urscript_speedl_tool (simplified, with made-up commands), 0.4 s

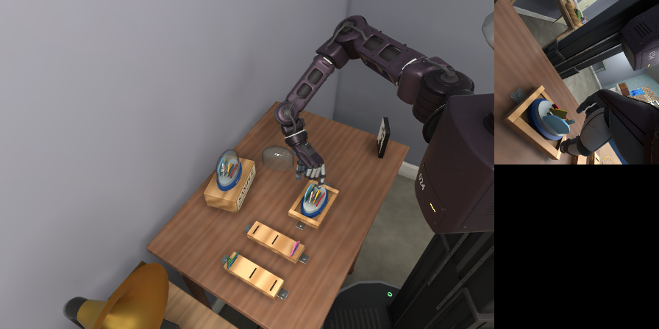R 107 802 625, -16 93 -33, 78 -9 -62, 34, tips 11 9 105, 12 75 105, 5 36 57, -9 35 50, -18 34 46. Base. Camera 901, -6 75 65, 100 9 0

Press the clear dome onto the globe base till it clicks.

speedl(in_tool([0.039, -0.126, -0.055, 0.47, -0.34, 0.83]), a=5)
rq_move(66)
set_thumb([0.001, -0.013, -0.001])
set_index([0.001, 0.010, 0.000])
set_middle([0.000, -0.001, 0.009])
set_ring([0.000, -0.006, 0.009])
set_little([0.002, -0.003, 0.008])
set_base([0.000, 0.000, 0.000])
